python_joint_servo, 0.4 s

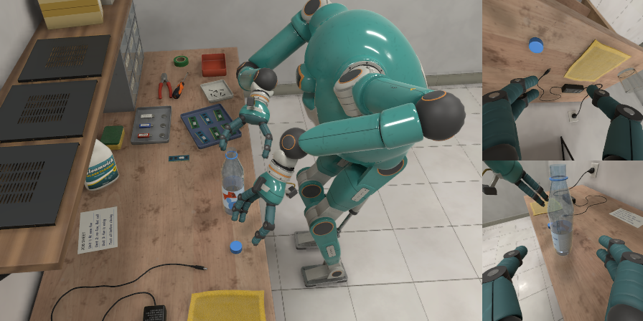R joints 71 13 -55 119 23 -66 122, 377 237 143, 36 83 -43, 92 -40 1, 110, tips 0 -65 146, 12 63 147, -12 62 147. L joints 83 131 -80 138 -123 52 159, 392 512 135, 50 35 -79, -36 92 18, 75, tips 0 47 145, 12 -45 146, -12 -45 146. Torso joints 415. Camera 446 1161 965, -5 -73 -68, -100 8 -2
right.servo_j([1.245, 0.229, -0.958, 2.085, 0.397, -1.149, 2.125])
right.gripper.move(0.110)
right.move_thumb(0.000, -0.065, 0.146)
right.move_index(0.012, 0.063, 0.147)
right.move_middle(-0.012, 0.062, 0.147)
left.servo_j([1.450, 2.278, -1.392, 2.409, -2.145, 0.906, 2.778])
left.gripper.move(0.075)
left.move_thumb(0.000, 0.047, 0.145)
left.move_index(0.012, -0.045, 0.146)
left.move_middle(-0.012, -0.045, 0.146)
torso.move(0.415)

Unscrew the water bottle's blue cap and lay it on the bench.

finish()
